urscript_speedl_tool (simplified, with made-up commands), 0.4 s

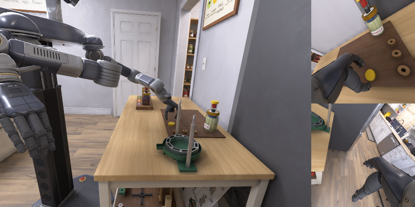R -280 197 314, 0 100 0, 87 0 -49, 96, tips 15 -12 123, 21 106 124, 4 106 125, -13 107 122, -28 104 102. L 122 348 879, -1 100 1, -90 0 -43, 58, tips 14 -10 124, 23 -83 125, 6 -84 125, -10 -40 66, -21 -39 59. Base. Camera 406, 1 28 96, 100 -5 0

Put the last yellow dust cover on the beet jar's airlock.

right: speedl(in_tool([0.000, 0.000, 0.000, 0.00, 0.00, 0.00]), a=5)
right: rq_move(0)
right: set_thumb([0.000, 0.000, 0.000])
right: set_index([0.000, 0.000, 0.000])
right: set_middle([0.000, 0.000, 0.000])
right: set_ring([0.000, 0.000, 0.000])
right: set_little([0.000, 0.000, 0.000])
left: speedl(in_tool([0.012, 0.002, 0.032, 0.00, 0.00, 0.02]), a=5)
left: rq_move(100)
left: set_thumb([0.000, 0.000, 0.000])
left: set_index([0.000, 0.000, 0.000])
left: set_middle([0.000, 0.000, 0.000])
left: set_ring([0.000, 0.000, 0.000])
left: set_little([0.000, 0.000, 0.000])
set_base([0.000, 0.000, 0.000])
